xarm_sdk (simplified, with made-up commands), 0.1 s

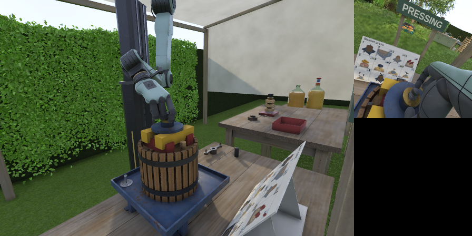R 217 -454 345, 17 12 -98, 69 -72 3, 32, tips 21 21 130, 22 89 130, 8 54 76, -13 52 67. Base. Camera 411 -1020 519, -25 93 -26, 97 25 -3
arm.set_servo_cartesian([216.9, -454.0, 345.5, 178.3, -12.0, 44.4])
arm.set_gripper_position(233)
arm.move_thumb(20.7, 21.0, 129.7)
arm.move_index(21.9, 89.4, 130.2)
arm.move_middle(8.1, 53.9, 75.7)
arm.move_ring(-13.5, 51.6, 67.1)
base.move(0.0, 0.0, 0.0)

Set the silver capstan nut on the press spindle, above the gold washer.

arm.set_servo_cartesian([216.4, -454.2, 348.5, 178.3, -11.9, 44.4])
arm.set_gripper_position(226)
arm.move_thumb(21.7, 22.1, 128.7)
arm.move_index(21.5, 89.9, 130.1)
arm.move_middle(8.1, 52.4, 83.2)
arm.move_ring(-13.5, 49.1, 73.6)
